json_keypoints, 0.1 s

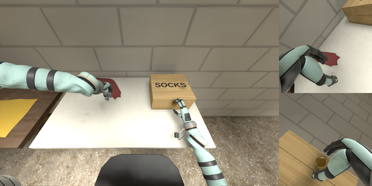R 423 -220 943, 85 26 -45, 47 0 88, 58, tips 13 5 105, 18 76 106, 3 76 105. L 451 174 1014, 0 0 -100, -100 9 0, 45, tips 13 -11 104, 17 -68 105, 3 -69 105. Base. Head 0 45. Camera 110 0 1426, 65 0 -76, 0 -100 0
{"right": {"points": [320.5, -250.7, 997.7, 404.6, -219.9, 908.7, 441.4, -220.2, 977.9], "thumb": [13.0, 4.7, 104.6], "index": [17.9, 75.7, 105.5], "middle": [3.4, 75.6, 104.9]}, "left": {"points": [450.7, 174.1, 1133.6, 418.5, 176.9, 1013.5, 483.4, 170.9, 1013.6], "thumb": [12.8, -10.5, 104.3], "index": [17.5, -68.0, 105.0], "middle": [3.4, -68.7, 105.4]}, "base": [0.0, 0.0, 0.000], "head": [0.000, 0.786]}

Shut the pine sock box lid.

{"right": {"points": [307.8, -250.6, 997.4, 391.5, -219.7, 907.7, 429.1, -219.9, 978.3], "thumb": [13.0, 3.6, 104.7], "index": [17.5, 75.1, 105.1], "middle": [3.4, 75.4, 104.9]}, "left": {"points": [450.3, 174.0, 1133.8, 418.2, 176.9, 1013.7, 482.9, 170.9, 1013.9], "thumb": [12.8, -10.6, 104.3], "index": [17.4, -67.8, 105.0], "middle": [3.0, -68.8, 105.9]}, "base": [0.2, -0.2, 0.000]}
